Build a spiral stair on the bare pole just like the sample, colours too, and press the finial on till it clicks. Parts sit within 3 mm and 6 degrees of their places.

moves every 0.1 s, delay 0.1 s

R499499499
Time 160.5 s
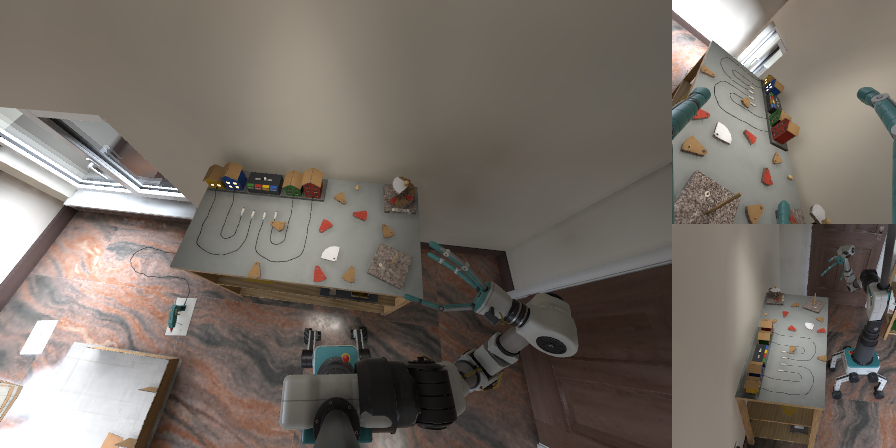C562 R560649298420518558550466580175t500404700i583548700m417548700e616721230

R499495498e494502511
R499488498e488499527
R498481498501500500500e484493537
R498480499e483489535
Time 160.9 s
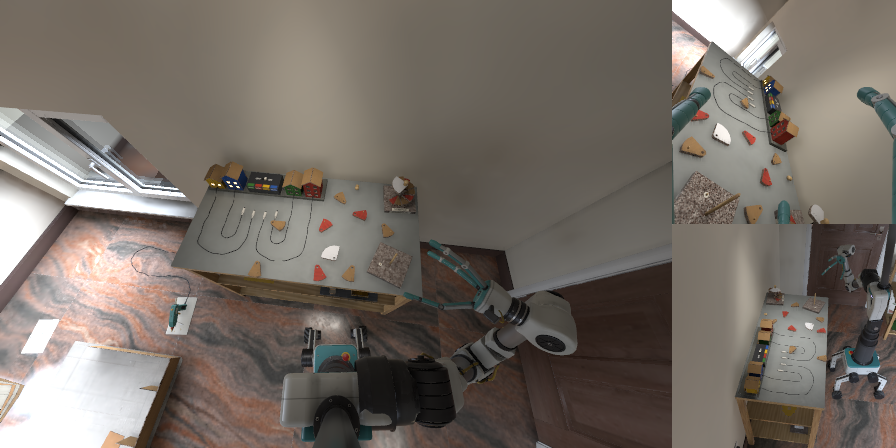C562 R560649300420518558550466580175t500404700i583548700m417548700e614723236

R498486499e485491528
R499494500499500499500e489496519
R499498500
hold
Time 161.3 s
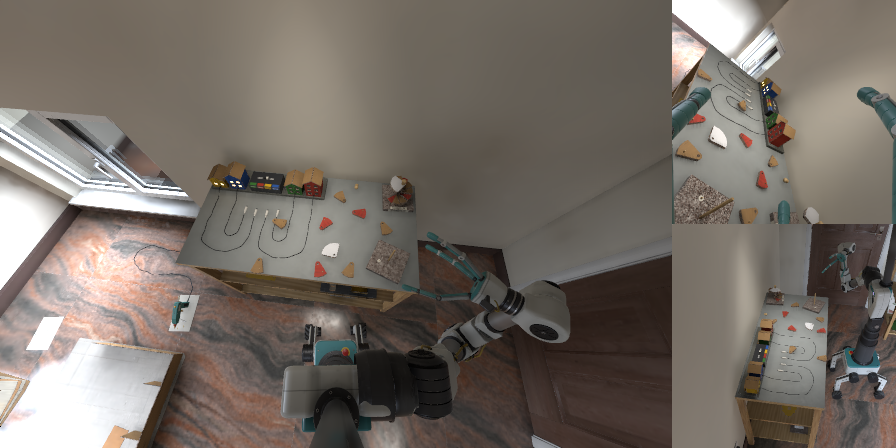C562 R560650305420518558550466580175t500404700i583548700m417548700e609724252

hold
hold
R498498499
R497498500500500501500
R495496500499499502500
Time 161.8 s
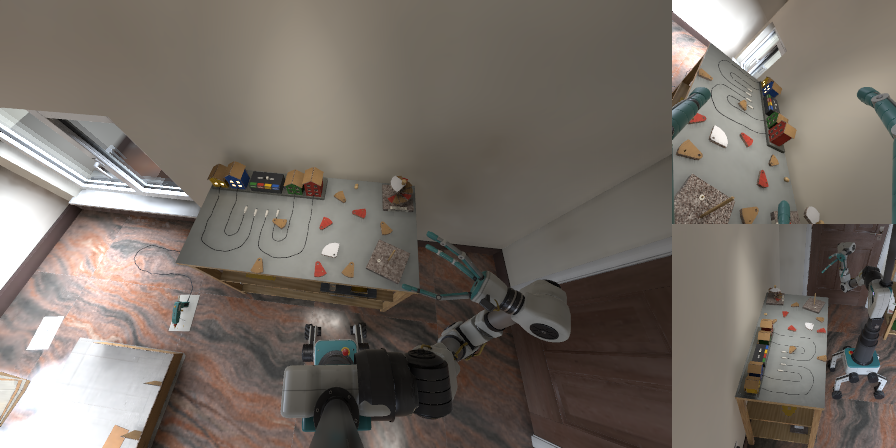C562 R560649305420519558550466580175t500404700i583548700m417548700e609724253

R493495501498498503500
R490493502498497504500
R488492503497497505500
R485491504496496506500
